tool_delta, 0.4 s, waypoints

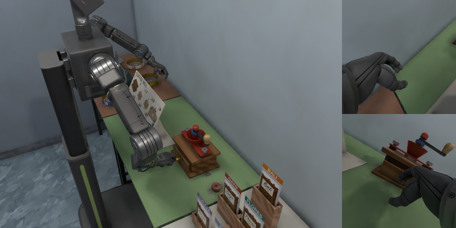R -64 1019 1045, 23 90 38, 87 -37 34, 47, tips 13 9 105, 20 69 105, 6 69 105, -8 34 56, -18 33 50. L -99 835 1570, 5 97 -26, -98 0 -17, 30, tips 12 -18 104, 19 -60 105, 6 -61 105, -8 -34 56, -18 -32 50. Base. Camera 1058, -3 57 82, 100 5 0

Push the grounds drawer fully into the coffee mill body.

R499509504500500500501t500500500i500500500m499501499r500500500l500500500 L500500500500500500501t500500500i500500500m500500500r500500500l501500500 B500500500
